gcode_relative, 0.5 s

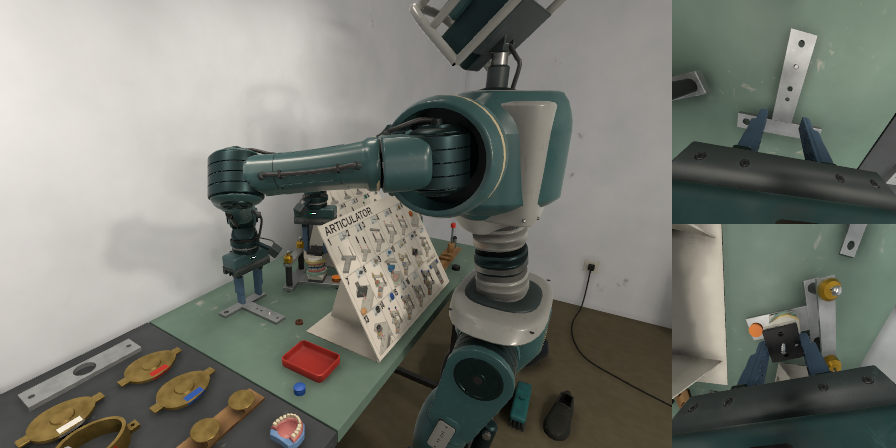R 460 1 114, 0 1 -100, 92 39 1, 43. L 517 205 42, -1 0 -100, 3 100 0, 45. Base. Camera -141 768 510, 54 -78 -32, -82 -57 -1

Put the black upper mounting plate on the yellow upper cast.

T1 G91 G1 X-1.2 Y0.6 Z-4.4 A0.0 B0.0 C0.0 S32.8
